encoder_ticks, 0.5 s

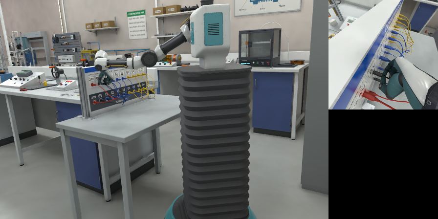R joints 54 7 39 -29 -90 135, 623 -416 981, 45 -12 -88, -63 -74 -23, 0, tips 18 40 105, 19 56 106, 7 45 62, -10 42 56, -22 42 51. Torso joints 432. Base. Camera 337 1448 1256, -6 -97 -25, -100 8 -6
2662,2126,2490,1722,1020,3583,0,18,40,105,19,56,106,7,45,62,-10,42,56,-22,42,51,432,0,0,2048

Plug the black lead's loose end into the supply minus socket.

2658,2127,2506,1723,1010,3576,10,18,30,107,18,65,108,6,44,75,-10,40,66,-21,39,56,432,0,0,2048
